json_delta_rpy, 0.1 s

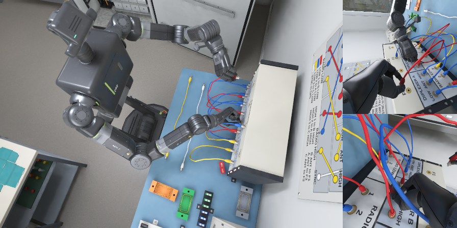R 639 -5 185, 89 -8 -45, 9 100 1, 0, tips 32 42 121, 17 51 123, 6 45 63, -10 43 56, -22 42 51. L 561 146 324, 77 2 -64, -3 100 0, 2, tips 14 -35 124, 16 -60 125, 7 -45 64, -10 -43 57, -21 -42 52. Base. Camera 529 -346 1150, -21 29 -93, 95 29 -12

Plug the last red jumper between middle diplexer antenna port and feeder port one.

{"right": {"position": {"x": -9.6, "y": 1.0, "z": 4.6}, "thumb": {"thumb_x": -1.8, "thumb_y": -13.9, "thumb_z": 6.4}, "index": {"index_x": -2.5, "index_y": 15.0, "index_z": 7.5}, "middle": {"middle_x": 0.0, "middle_y": -0.5, "middle_z": 4.0}, "ring": {"ring_x": 0.1, "ring_y": -2.1, "ring_z": 2.6}, "little": {"little_x": 0.3, "little_y": -1.5, "little_z": 2.1}}, "left": {"position": {"x": 0.4, "y": 0.0, "z": -0.2}, "grip": 0.00}}
